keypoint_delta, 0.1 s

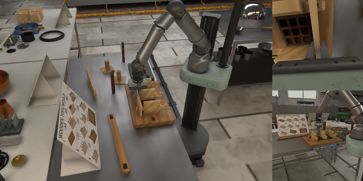R 5 877 1085, 0 100 -1, -99 0 -16, 14. Base. Camera 969, 0 61 79, 100 1 0

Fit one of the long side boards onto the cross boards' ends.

R506500501486500497513500502 B500500500
